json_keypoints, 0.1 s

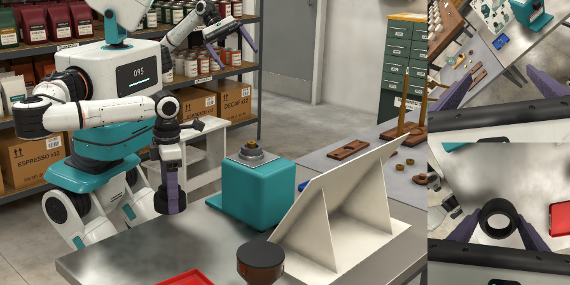R 439 -271 117, 0 0 -100, 70 -72 0, 83. L 274 434 344, 72 -31 -62, -63 -67 -39, 128. Base. Camera 1128 -1237 729, -47 81 -36, 87 50 -1
{"right": {"points": [438.5, -271.3, 236.6, 403.2, -234.6, 116.4, 474.9, -308.2, 116.8]}, "left": {"points": [187.4, 471.1, 418.1, 227.9, 384.0, 314.9, 320.4, 483.8, 373.0]}, "base": [0.0, 0.0, 0.000]}

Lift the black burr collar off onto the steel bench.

{"right": {"points": [427.8, -293.5, 195.6, 401.8, -256.0, 75.4, 454.9, -331.3, 75.8]}, "left": {"points": [187.5, 471.2, 418.0, 228.0, 384.2, 314.7, 320.4, 484.1, 372.9]}, "base": [-0.1, 0.0, 0.000]}
